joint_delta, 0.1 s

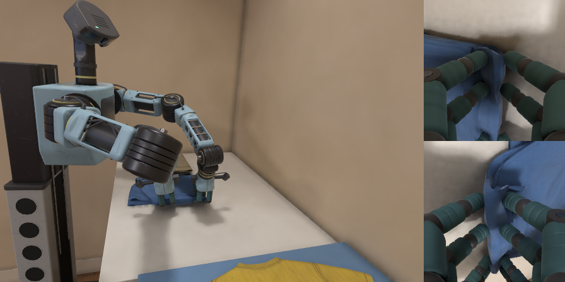R joints 87 45 -117 136 51 -48 10, 320 -31 32, 16 44 -88, -9 90 43, 14, tips 18 -16 130, 19 15 130, -19 13 130, -19 -13 130. L joints 91 -13 -118 61 -80 91 -12, 441 -16 30, -5 42 -91, 10 -90 -43, 14, tips 19 16 130, 19 -15 130, -19 -14 130, -19 14 130. Torso joints 648. Base. Camera 304 -890 492, 18 95 -26, 98 -17 7

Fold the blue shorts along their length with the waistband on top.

R509489502501510477503518t500491501i500511501m500510501r500490502 L505514507519498483505519t500509501i500488501m500490501r500509501 B500500500
